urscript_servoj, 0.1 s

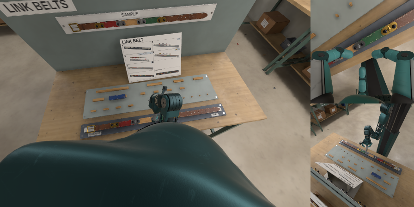R joints -8 2 141 32 -112 150, 348 91 121, 0 0 -100, -53 -85 0, 50, tips 0 -33 138, 29 17 138, -29 16 138. Torso joints 725. Base. Head 19 62. Camera 90 21 743, 44 15 -89, 33 -95 0
servoj([-0.1343, 0.0384, 2.4667, 0.5617, -1.9529, 2.6216])
rq_move(169)
set_thumb([0.000, -0.033, 0.138])
set_index([0.029, 0.017, 0.138])
set_middle([-0.029, 0.016, 0.138])
set_torso([0.725])
set_base([0.000, 0.000, 0.0000])
set_head([0.3316, 1.0888])

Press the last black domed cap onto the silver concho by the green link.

halt
